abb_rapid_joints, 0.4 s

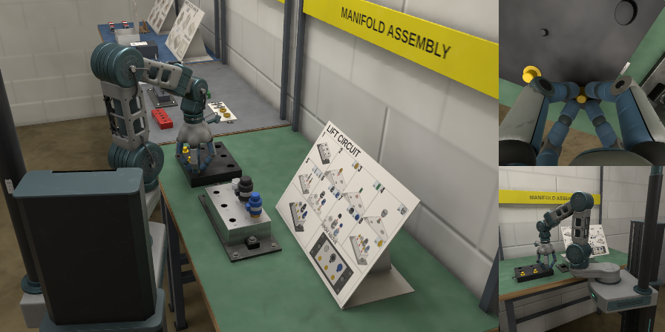R joints 12 28 -12 137 0 55 143, 402 -184 958, 0 0 -100, -100 6 0, 18, tips 0 -18 158, 19 0 157, 0 19 157, -18 0 158. Torso joints 577. Base. Camera -922 -248 1701, 87 -7 -49, -7 -100 1
MoveAbsJ [11.6,28.4,-12.3,137.1,0.1,55.3,143.3], vmax, fine, tool0;
g_MoveTo 18.0;
Set_thumb [0.0,-17.9,157.6];
Set_index [19.1,0.0,157.3];
Set_middle [0.0,19.1,157.3];
Set_ring [-17.7,0.0,157.6];
Set_torso [577.5];
Set_base [0.0,0.0,0.0];

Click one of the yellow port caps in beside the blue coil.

MoveAbsJ [12.3,27.3,-12.2,137.7,0.1,54.4,143.7], vmax, fine, tool0;
g_MoveTo 0.0;
Set_thumb [0.0,-14.3,157.9];
Set_index [11.3,0.0,157.4];
Set_middle [0.0,11.3,157.4];
Set_ring [-14.5,0.0,157.8];
